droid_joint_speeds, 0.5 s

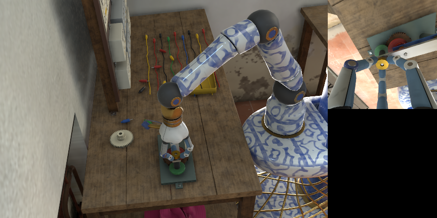R joints -19 21 -2 97 1 62 162, 499 134 110, 0 1 -100, -83 -56 0, 25, tips 0 -21 146, 17 10 147, -18 10 146. Torso joints 399. Base. Camera 605 931 1037, -8 -74 -67, -98 18 -8

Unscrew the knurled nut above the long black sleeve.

[0.27, 0.01, 0.34, -0.01, -0.15, 0.01, -1.82, 0.93, 0.000, 0.001, -0.001, 0.000, -0.002, -0.001, 0.002, -0.001, -0.001, 0.000, 0.000, 0.000, 0.000]
